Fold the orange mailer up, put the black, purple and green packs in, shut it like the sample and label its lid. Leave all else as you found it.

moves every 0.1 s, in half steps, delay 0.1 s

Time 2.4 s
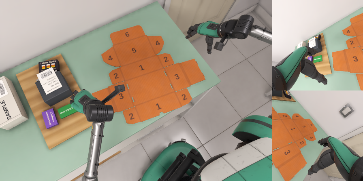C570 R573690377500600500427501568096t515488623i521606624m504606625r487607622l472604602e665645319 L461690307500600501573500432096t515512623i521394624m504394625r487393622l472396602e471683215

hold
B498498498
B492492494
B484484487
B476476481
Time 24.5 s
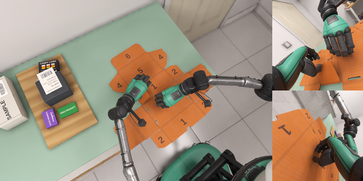C570 R538732323474593525424496435019t515530625i521563625m504564626r488565622l472567609e649702331 L516722339518588544440545434030t515471623i521429625m504425625r487423621l472421609e510699224

L490510499480512521500t500516501l500501500
L469490488480512521500
L461482483480512521500t500504500
Rt500499500i502509502 L465484483482510519500t500493500i500505500m500506500r500505500l500504500
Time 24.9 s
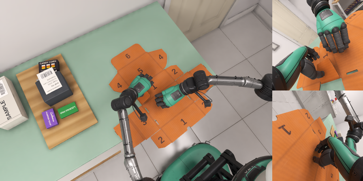C570 R538732323473593524424495435019t515529624i521563625m504564626r488565622l472567609e649703331 L513723337505596529428524435052t515492625i521425625m504424626r487424621l472422609e510692230

L471488486485508517500t500489500i500511500m500511500r500510500l500509500
L475496486487508513500t500489500i500512500m500513500r500512500l500511500
L479502488489506511500t500488500i500511500m500511500r500512500l500512500
Ri502510502 L481506488491506509500t500487500i500506500r500505500l500506500
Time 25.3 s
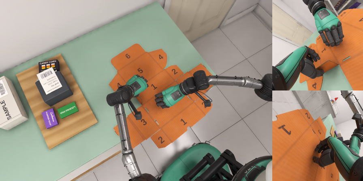C570 R538732323473593524424495435019t515529624i521563625m504564626r488565622l472567609e649703331 L508721334497598521423511438031t515482625i521436626m504436626r487434622l472432610e510687232

L483506489491506509500t500487500r500504500l501505500
L485504491493504508500t500495498i500503499m500502499
Ri502510502 Lt501489496i500507498m500504498
Lt500497499i500501500m500501500
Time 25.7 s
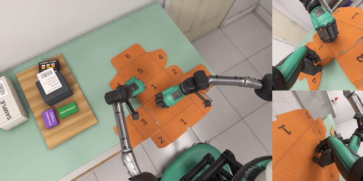C570 R538732323473593524424495435019t515529624i521563625m504564626r488565622l472567609e649703331 L505722331492598516420503440013t515469624i521441625m504441625r487440622l473438610e510685232

Ri502511502 Lt501491498i500503499m500502499r500507500l500506500
Lt501486496i500505498m500503499
Lt502477491i499511495m500506497
Lt502480492i499510496
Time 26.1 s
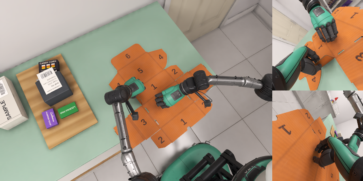C570 R539732324474593524424495435019t515530624i521564625m504564626r488565622l472567609e649703331 L505722331492598516420503440000t516458621i521445624m504444624r487446622l473444610e510685232

Li499512495m500505498l500501500
L505492492506500504500m501506498r500501500l500501500
Ri502511503 L511484483515500511500t502482492i500514495m501507498l500502500
L516482477523502518500m501507497r500502500
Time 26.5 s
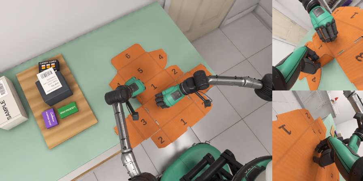C570 R539732324474593524424495435019t515530624i521564625m504564626r488565622l472567609e649703331 L506721330490598519420503440000t515458622i521445624m504444624r487447622l473445610e507687227

Rt499498501 L516486477528502522500m500507497l500502500e474510424
L518490477530500524500t503480491i498514494m500508497r500502500l500502500
L518492477530500524500
L518494477530502522500
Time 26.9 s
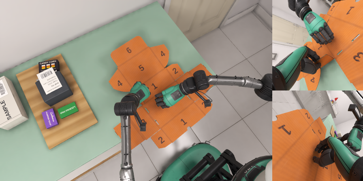C570 R539732323473593524424495435019t515530624i521563625m504564626r488565622l472567609e649703331 L508718327474589538420502440000t516458622i522446625m504445625r487449622l473447610e503689212

Ri502512503 L518496477530502522500
Rt500498500 L520500475530502524500t503479491i499515494r500501500l500501500
Ri502513502 L520502475530500524500
L520506475530500524500
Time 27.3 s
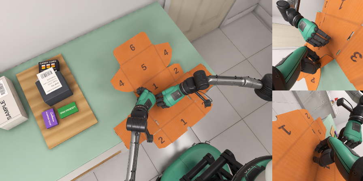C570 R539732323473593524424495435020t514528625i521563626m504564626r488565622l472567609e649703331 L511716323460572557419502441000t515458622i522446625m504445625r487450622l472448610e502691199

Rt501501500 L520510475530502522500
Ri502513502 L522514472523502518500
L525518468511502509500
Rt501501500 L525522468500500500500
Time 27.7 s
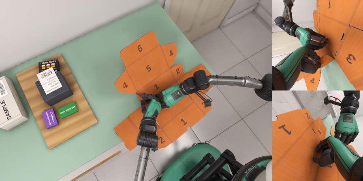C570 R539732324473593524424495435021t514529624i521565625m504564626r488565622l472567609e649703331 L516716317452553570419502442000t515458623i523446625m504446625r487450622l472449610e503693188

L522526470494500496500
L518528473490500493500
L514528477489500493500t504482492i497513494m500506498r501503499
L507526485t501492497i499504498m500502499r500501500
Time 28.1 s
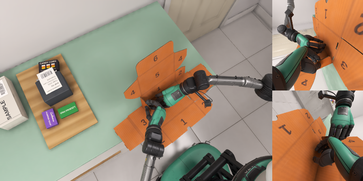C570 R539732324473593524424495435020t514529624i521565625m504564626r488565622l472567609e649703331 L520718312453555569418502442000t515460623i523447625m504447624r487451621l473449610e504693184

L501522488492500493500t500499499i500499500m500499500r500499501
Rt502500500i502511503 L498514480489504483500t499500499i501497500m500497500r500497501l500498500
L494506469486510471500t500500499i501497500m500497500r500496501l500497500
L495498461487514465500t500501499i501497500m500497500r500496501l500496500
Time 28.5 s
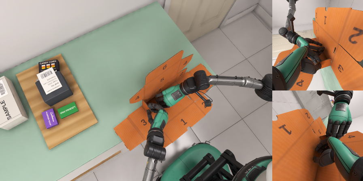C570 R539732323473593524424495435020t515529624i521565625m504564626r488565622l472567609e649703331 L522719308458561568417505444002t515462623i523445625m504445625r487449621l473448610e503689180

L495490459487514463500t500504500i501494501m500495500r500494501l500494500
L499484460489516463500t500511501i499489501m500489501r501486500l500487500
Rt501501500i502513502 L499484462491516465500t500516501i499485500m500485500r500482500l500482500
L498490476494510477500t500519501i498482500m500484500r500480500l500480500
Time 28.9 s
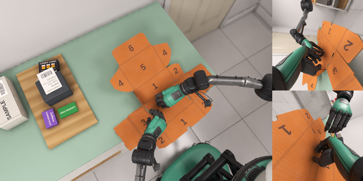C570 R539732323473593524424495435020t515529624i521564626m504564626r488565622l472567609e649703331 L523717299482574565415522453017t514468623i523437626m504437625r488439621l472438610e504685174

L497496492497504490500t500520501i499481500m500482500r500480500l499480500
Lt500516500i499485500m500484500r500486500l500483499
Lr500489500
Lm500495500
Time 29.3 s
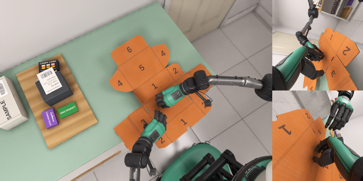C570 R539732323473593524424495435020t515530624i521564626m504564626r488565622l472567609e649703331 L523716296490576564415527455059t514490624i521416626m504416625r487417622l472413609e504685173

Lr500497500
L496504502
hold
hold
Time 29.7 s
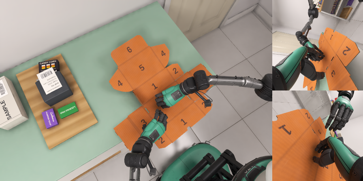C570 R539732323473593524424495435020t515530624i521564625m504564626r488565622l472567609e649703331 L523717296490576564415527455064t514493624i521414625m504413625r487413622l472411609e504685173

hold
L501504482495504486500
L505506462490508469500
L506506454487510463500
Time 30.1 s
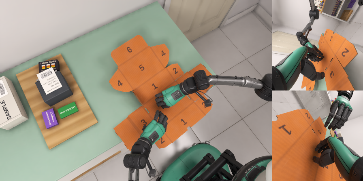C570 R539732323473593524424495435020t515530624i521564626m504564626r488565622l472567609e649703331 L524717292499579562417533456065t514493624i521414625m504413625r487413622l472411609e505684171

L507506456487510463500
L507506456489510463500
L507508456489512463500
L503512458487512463500
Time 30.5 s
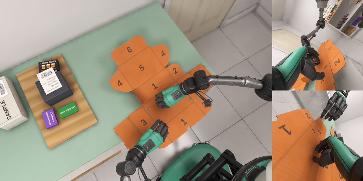C570 R539732323473593524424495435020t515530624i521564625m504564626r488565622l472567609e649703331 L527718282524581554424551459065t514493624i521414625m504413625r487413622l472411609e507683167

L503518464487510463500
L500532476489508467500
L497548486490508471500e499526518
Rt500499500 L492560493490508473500e498536528
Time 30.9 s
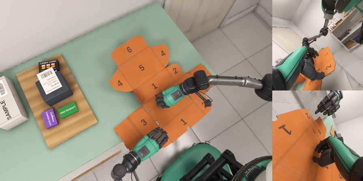C570 R539732323473593524424495435020t515530624i521564625m504564626r488565622l472567609e649703331 L529724276546576545435564459065t514493624i521414625m504413625r487413622l472411609e507686168

L494560502492508475500e502548530
L515540517e504546526
L534508531
L538480533498500500500
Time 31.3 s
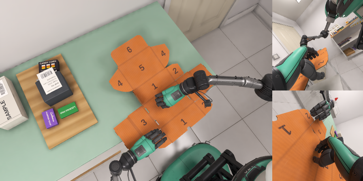C570 R539732323473593524424495435020t515529624i521564625m504564626r488565622l472567609e649703331 L532731278556572541441569459065t514493624i521414625m504413625r487413622l472411609e507695173

L528464528
Ri503513502 L518454521
L519448520t501499501
L524452524t500497501
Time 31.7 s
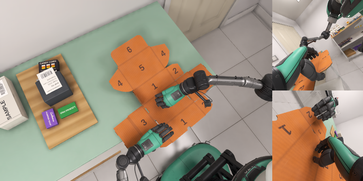C570 R539732323474593524424495435020t515529624i521564625m504564626r488565622l472567609e649703331 L538721283556573540441569458068t515496624i521414625m504413625r487413622l472411609e506694175

L532462531
Ri502513502 L539478535t500496501
R500526500 L543492537t500495500e496512528
L541508535e498514528
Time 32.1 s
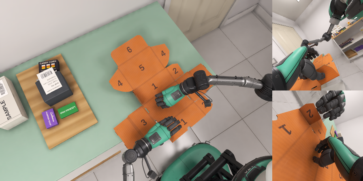C570 R539732324474593524424495435020t515530624i521565625m504564626r488565622l472567609e649703331 L546717289556573540441569458067t515495625i521414625m504413625r487413622l472411609e506695179

L536520533e500520528
L528530526t501496500e504522522
L517528517
Ri502512503 L492502499
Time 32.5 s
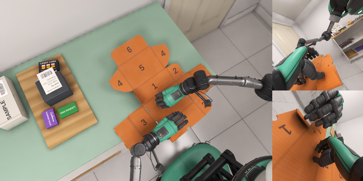C570 R539732324474593524424495435020t515530624i521565625m504564626r488565622l472567609e649702331 L552721294556572540441569458063t515491624i521414625m504413625r487413622l472411609e506699184

L471476482
L458468471t500501500
L454476468t500502500
L454486468t500503500
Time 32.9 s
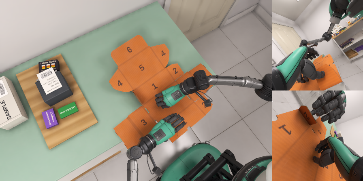C570 R539732323473593524424495435020t515529624i521564625m504564626r488565622l472567609e650702331 L545716288556572540441569458062t516491624i521414625m504413625r487413622l472411609e506695179

L458492471
L473496482
hold
hold
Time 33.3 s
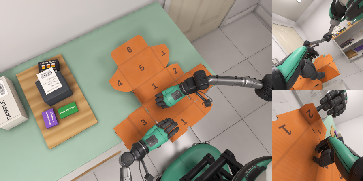C570 R539732323473593524424495435020t515529624i521564625m504564626r488565622l472567609e650702331 L540714284556572540441569458064t515493624i521414625m504413625r487413622l472411609e506692175

L496502504
Rt499499501
hold
L478504494502496498500t500495500i500505500m500505500r500505500l500506500
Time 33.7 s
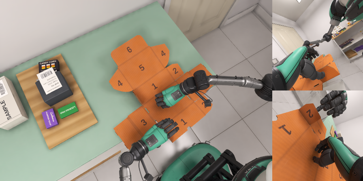C570 R539732323473593524424495435020t515530625i521564625m504564626r488565622l472567609e650702331 L540714284556572540441569458064t515493624i521414625m504413625r487413622l472411609e506692175

L436506477504490494500e510500473
Rt500498500 L400510464507486492500i500505500m500505500r500505500l500505500e517510465
L387512463507484490500t500497500i500502500m500501500r500503500e518522473
L384516469507484492500t500489499i500506500m500503500e519536491
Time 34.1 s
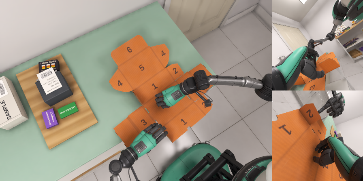C570 R539732323473593524424495435020t514529625i521564626m504564626r488565622l472567609e650703331 L523716279555568548448573456054t516488624i521419625m504418625r487418622l472417609e508694170

L383518477507486492500t499499500i500501500m500501500e517550513
L385520483504488494500m500501500e515560533
Rt501499500 L389526485504488494500e512562547
Ri502513502 L406536491504490494500t500502500e510552553
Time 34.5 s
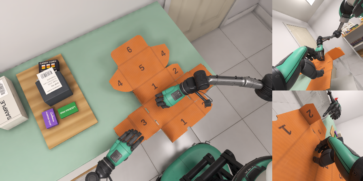C570 R539732323473593524424495435020t514529625i521564625m504564626r488565622l472567609e650703331 L500719274553563557456578455051t515486624i521420625m504419625r487419622l472417609e512705175

L436552499
L467558507
Rt501500500 L496550520
L518528527
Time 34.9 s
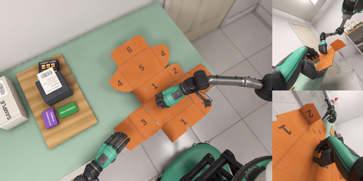C570 R539732323473593524424495435021t514529624i521564625m504564626r488565622l472567609e650703331 L492729275553561559458579455052t515487624i521420625m504419625r487419622l472417609e513711183

L532502533
L532474529500500498500t500505500i500495500m500495500r500495500l500495500
Rt502500500 L522448522504500494500t500511500i500489500m500490500r500490500l501493500
L517428517509500493500t500517500i500484500m500485500r500485500l501490498
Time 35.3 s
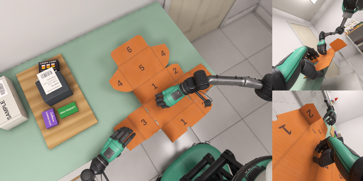C570 R539732323473593524424495435021t514529624i521564625m504564626r488565622l472567609e650703331 L498725281554560559459580456061t515491624i521415625m504415625r487414622l472412609e514712183

L517418519511500491500t501521498i500483500m500483500r500486500l500489496
L526418524513500489500t501524495i500483498m500482499r500482499l500489495e508512505
Rt502501500 L536422533513500487500t501525490i500484494m500482496r500482496l498481490
L547432542513500487500t501520488i500484491m500484493r501486495l499480487e520532524
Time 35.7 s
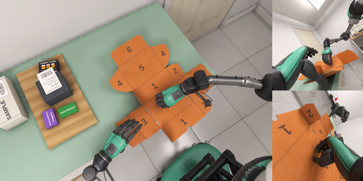C570 R539732323473593524424495435021t515529624i521564625m504564626r488565622l472567609e650703331 L505705286559550564466587464096t515524618i521392622m504390623r487390620l472395602e515713183

L554440548513500487500t504518485i500483489m500486491r500482489l498481486e522536530
L562456555513500487500t499512487i500486490m500487491r500487491e522534530
L568474559511500489500t498507490i500492494l499493493e520528530
L571492564509498493500r500496497e522526530
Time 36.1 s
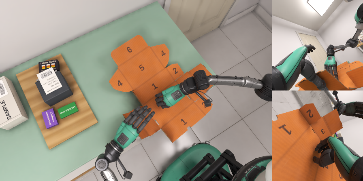C570 R539732323473593524424495435020t515529624i521564625m504564626r488565622l472567609e649703331 L517697295562541567472591470096t516537605i521376612m504376614r487376610l471381590e519720189

L571504564506498494500t498502497l500498498e522526532
Rt502501500 L567512561502500498500t500501498
L562516555498500500500t501500499
L552518550496500502500t502500500
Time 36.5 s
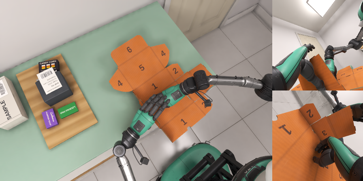C570 R539732324473593524424495435020t515529624i521565625m504564626r488565622l472567609e649703331 L532698307562539568473592471096t513537605i521376611m504375613r487374609l471379588e523724196

L547518544496500504500t502499501
L522514522496500506500
L477506484t502499500e490490479
L440500451498498502500
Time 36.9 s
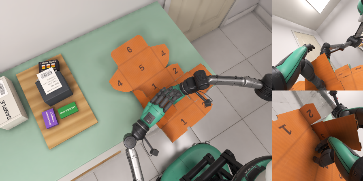C570 R539732324473593524424495435020t515530624i521565625m504564626r488565622l472567609e649703331 L535700309561543567470590469096t514536606i521376611m504375613r487374609l471379588e522724198

L426496440
L432488445496500502500t501501499
Rt503501500i502512503 L443476455489498507500t501500502
L453464462483494511500t501498503
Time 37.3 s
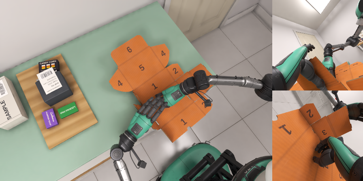C570 R539732324473593524424495435020t515529624i521565625m504564626r488565622l472567609e650703331 L523698299559547566468588465096t515535606i521376611m504375613r487374609l471379588e519719190

L458458467483494515500t500497504e463446463
Rt502500500i502512502 L460458469483494515500t500497503
Rt501500500 L460458471481494515500
L466466477485494511500
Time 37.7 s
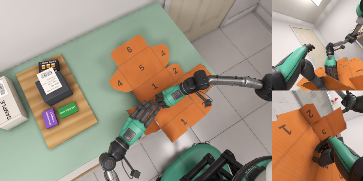C570 R539732323473593524424495435019t516530624i521564626m504564626r488565622l472567609e650703331 L515689292550561561461579453096t515532611i521376611m504375613r487374609l471379588e511708183

L481482488
hold
Rt500499500 L496504502498500500500
hold
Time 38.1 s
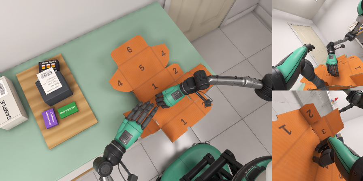C570 R539732323473593524424495435019t516530624i521564626m504564626r488565622l472567609e650703331 L513687290547564560460577450096t515532611i521376611m504375613r487374609l471379588e510705181

hold
R502500502t500494500i502517501m500505500r500505500l500504500 L508476521488492499500
R509474509498500498500t499487500i502524500m500511500r500510500l500510500 L519452536474482500500
R528458524493500511500t499483500i502529498m500515500r500515500l500514500 L525450542468478500500
